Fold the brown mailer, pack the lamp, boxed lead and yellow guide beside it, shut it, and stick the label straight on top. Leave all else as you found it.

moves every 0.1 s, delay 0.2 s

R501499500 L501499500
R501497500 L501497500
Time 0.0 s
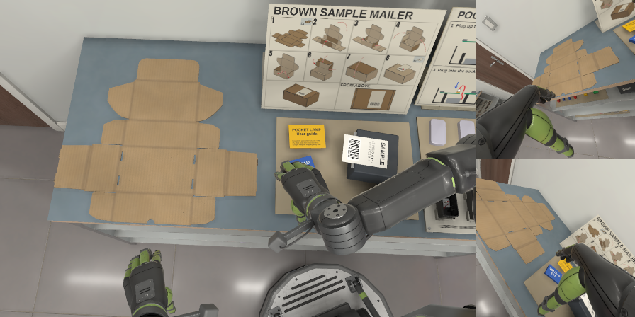C572 R531702293501600500465501594096t515488623i521606624m504606625r487607622l472604602e612656299 L463709252500600500534500406096t515512623i521394624m504394625r487393622l472396602e458704168

R501492500e499492500 L501491500e500494500
R502484499e499485500 L501484500e501487500
R502478499e499479500 L502478500e500481500
R501475500e499477499 L502474499e500477500
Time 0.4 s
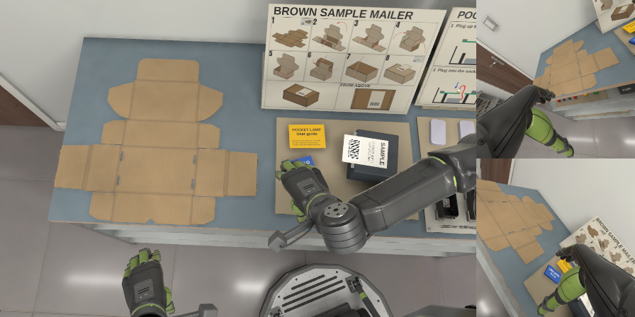C572 R531699293501600500465501594096t515488623i521606624m504606625r487607622l472604602e612655299 L463707252500600500534500406096t515512623i521394624m504394625r487393622l472396602e458702168

R501472500e499475498 L501471499e499474500
R501475499e499478499 L501475500e500478500
R501477499e499479499 L501477500e500480500
R501481500e499481500 L501480500e501483500
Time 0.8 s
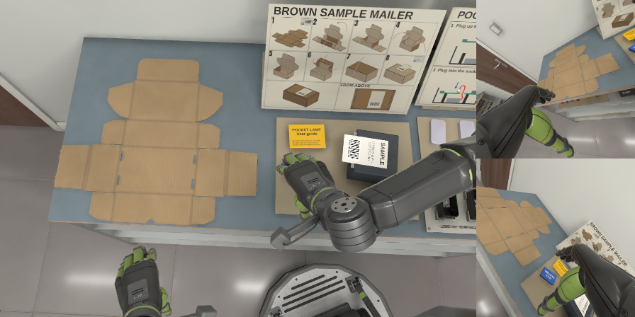C572 R531688293501600500465501594096t515488623i521606624m504606625r487607622l472604602e612645299 L463695252500600500534500406096t515512623i521394624m504394625r487393622l472396602e458692168

R502481500e499480500 L502480499e501482499
R502478500e499479500 L502478499e500480499
R502478499e499479499 L502478500e500481500
R502480499e499480500 L501480500e500483500
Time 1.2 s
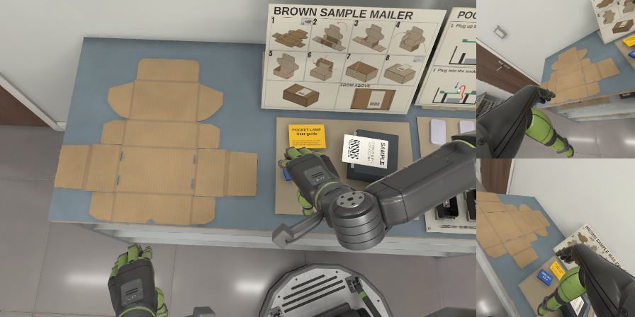C572 R531679293501600500465501594096t515488623i521606624m504606625r487607622l472604602e612636299 L463687252500600500534500406096t515512623i521394624m504394625r487393622l472396602e458682168

R501483499e498482501 L501483499e501485499
R501489500e498486501 L501488499e502490499
hold
R502498499
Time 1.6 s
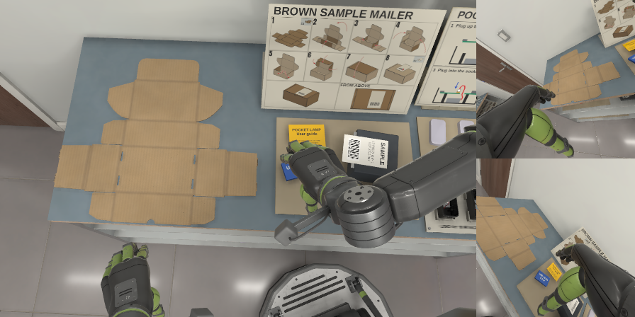C572 R531671293501600500465501594096t515488623i521606624m504606625r487607622l472604602e612627299 L463679252500600500534500406096t515512623i521394624m504394625r487393622l472396602e458674168

hold
hold
hold
hold
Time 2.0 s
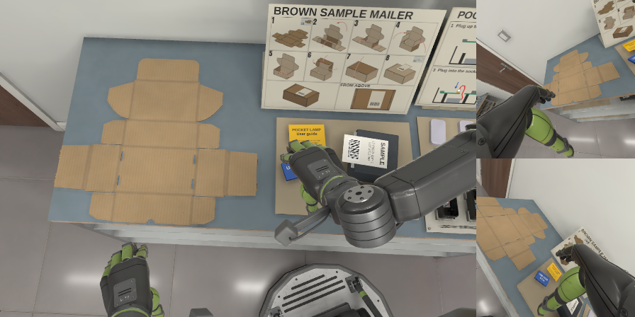C572 R531671292501600500465501594096t515488623i521606624m504606625r487607622l472604602e612625299 L463679252500600500534499406096t515512623i521394624m504394625r487393622l472396602e459673168

B501503499
B502509497
B503514494
B504519492
B506525490
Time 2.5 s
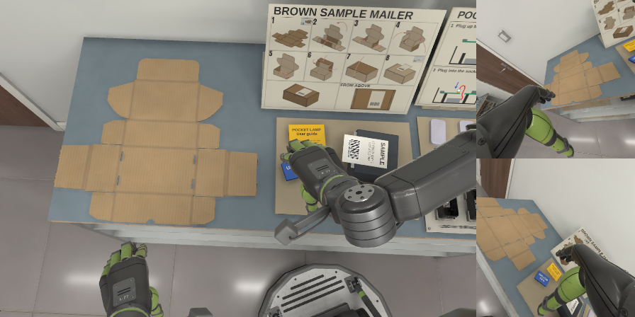C572 R531671293500600499465501594096t515488623i521606624m504606625r487607622l472604602e610625299 L462678252500600500534500406096t515512623i521394624m504394625r487393622l472396602e457673168

B507529488
L501499500 B508533487
B509538485
B510542483
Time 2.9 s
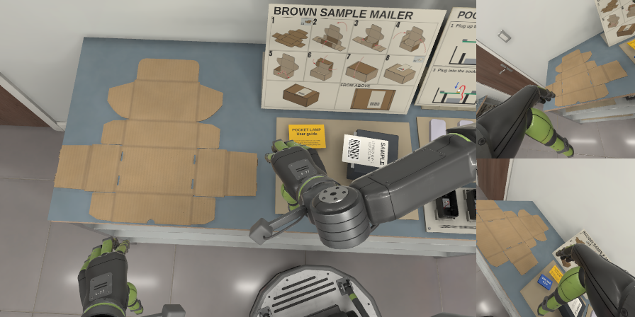C572 R522671293501600500468501595096t515488623i521606624m504606625r487607622l472604602e602625297 L453678254500600500531500405096t515512623i521394624m504394625r487393622l472396602e445673171

B511545482
B512548481
B512551480
B513553479
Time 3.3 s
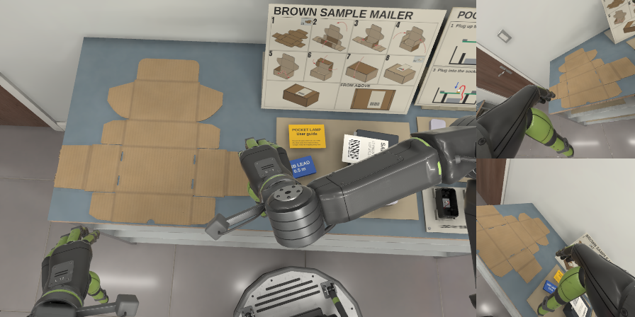C572 R508671294501600500473501596096t515488623i521606624m504606625r487607622l472604602e589625294 L437678259500600500526500404096t515512623i521394624m504394625r487393622l472396602e425673176

B514555478
B514557477
B514557477
B514558477
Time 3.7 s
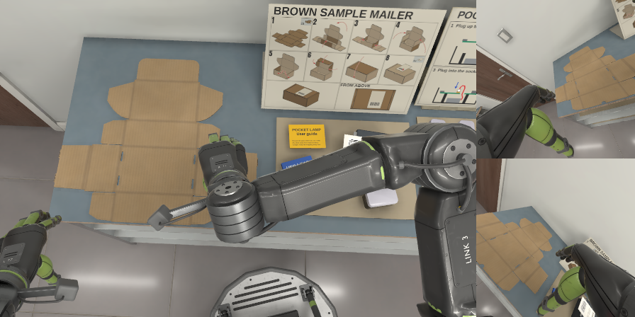C572 R490671297501600500479501598096t515488623i521606624m504606625r487607622l472604602e571625291 L417678267500600500520500402096t515512623i521394624m504394625r487393622l472396602e400673185

B514558477
B514557477
B514556477
B514555478
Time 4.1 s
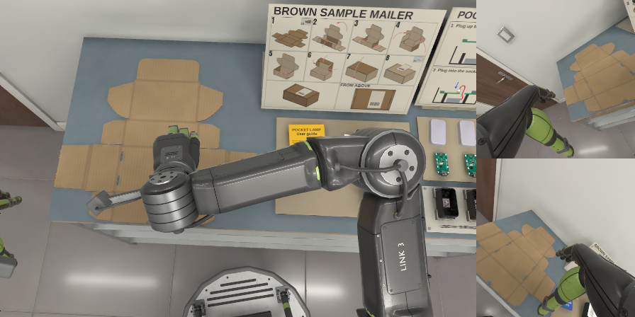C572 R471671301501600499486501599096t515488623i521606624m504606625r487607622l472604602e551625290 L395678276500600500513500401096t515512623i521394624m504394625r487393622l472396602e372673196

B513553479
B512550480
B512548481
B511545482
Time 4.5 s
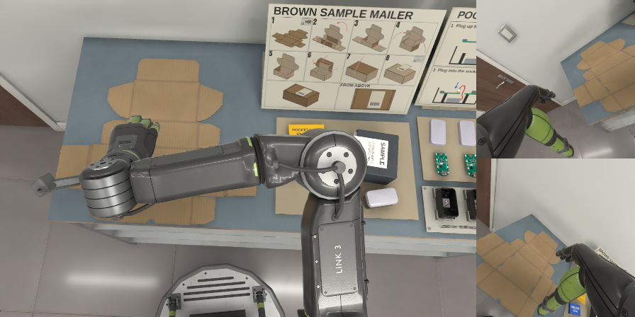C572 R452671306501600499493501600096t515488623i521606624m504606625r487607622l472604602e532625290 L376678287500600499506499400096t515512623i521394624m504394625r487393622l472396602e347673208

B510541483
B509537485
R502499499 B507532487
B506528489
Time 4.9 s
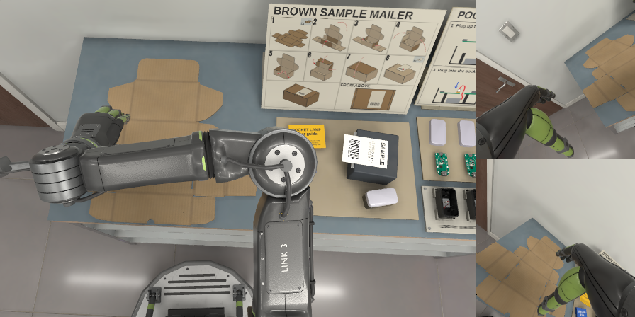C572 R438671312501600499499501600096t515488623i521606624m504606625r487607622l472604602e517625290 L360678297500600500500499400096t515512623i521394624m504394625r487393622l472396602e327672219

B505523491
B504518493
B503513495
B502508497
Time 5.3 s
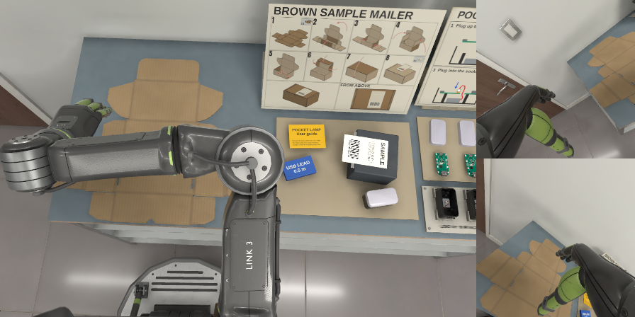C572 R429671315501600499502501600096t515488623i521606624m504606625r487607622l472604602e507625291 L351678303500600500497500400096t515512623i521394624m504394625r487393622l472396602e315672227

hold
hold
hold
L501499499
